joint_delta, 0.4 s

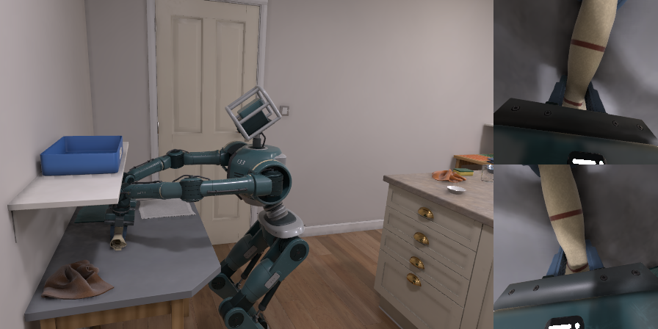R joints 89 15 -99 56 93 -71 -48, 625 -95 781, 15 10 -98, 99 -4 15, 33. L joints 89 2 -104 41 100 -71 -54, 631 28 779, 13 -9 -99, -99 4 -14, 33. Torso joints 265. Base. Camera 565 1397 1426, -32 -92 -24, -95 32 4

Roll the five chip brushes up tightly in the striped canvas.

R500500500499500500500504 L500500500499500499499505 B500500500
